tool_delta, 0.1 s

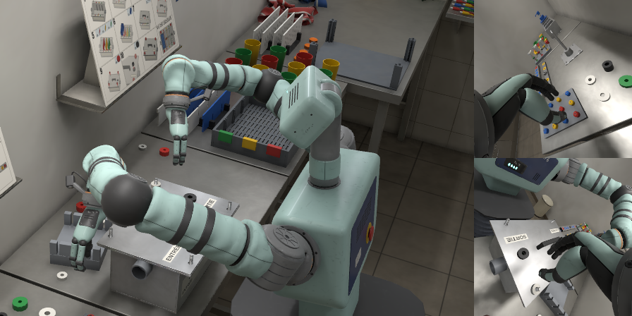R -34 1015 1621, -1 100 -2, 7 -2 -100, 31, tips 13 17 104, 20 60 105, 6 61 106. L -209 1092 1302, 1 100 -1, 18 1 98, 33, tips 12 -17 104, 20 -62 105, 5 -62 105. Base. Camera 1256, 6 53 85, 99 -11 0

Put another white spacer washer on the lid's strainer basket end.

R507508487500501500500t500500500i500500500m500500500 L531537537500501494501t500500500i500500500m500500500 B500500500
